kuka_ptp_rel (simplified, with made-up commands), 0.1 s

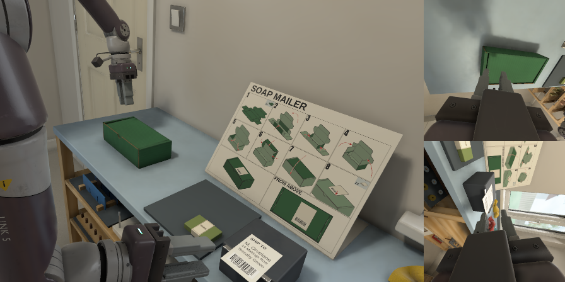R joints 76 43 73 63 -61 -75 -101, 333 -509 122, 93 -25 -26, 30 13 95, 30. L joints 1 64 6 69 22 44 -18, 567 141 132, -1 -25 -97, -1 -97 25, 26. Torso joints 813. Base. Camera 89 -735 479, 65 62 -43, 72 -68 11

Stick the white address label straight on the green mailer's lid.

R: PTP_REL {A1 1.11, A2 8.46, A3 -6.17, A4 -6.57, A5 -6.43, A6 -3.70, A7 7.26}
